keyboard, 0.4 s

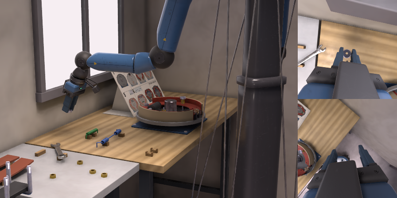R 522 320 2415, -17 91 39, 91 0 41, 69. L -337 507 1984, -35 92 16, 43 1 90, 26. Base. Camera 1412, 0 23 97, 100 0 0

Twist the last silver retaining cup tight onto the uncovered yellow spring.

L> d82 r17 w32 x25
